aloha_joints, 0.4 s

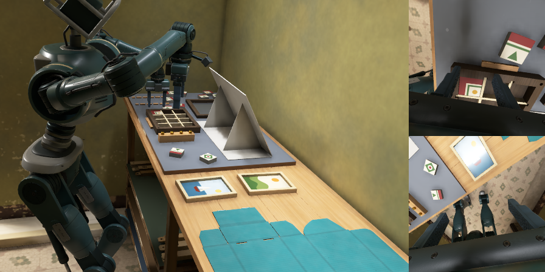R joints 117 35 -86 102 -64 103 -109, 398 -125 1175, 0 0 -100, 0 -100 0, 110. L joints 75 114 -89 118 -91 75 111, 237 520 930, 0 0 -100, 96 29 0, 59. Torso joints 410. Base. Camera 508 -1411 1590, -1 92 -38, 100 5 8
[1.301, 1.990, -1.555, 2.059, -1.585, 1.314, 1.932, 0.54, 2.040, 0.618, -1.508, 1.785, -1.115, 1.804, -1.905, 1.00, 0.410, 0.000, 0.000, 0.000]

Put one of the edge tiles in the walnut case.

[1.357, 2.003, -1.601, 1.865, -1.558, 1.329, 1.623, 0.54, 2.034, 0.621, -1.511, 1.793, -1.121, 1.797, -1.904, 1.00, 0.413, 0.000, 0.000, 0.000]
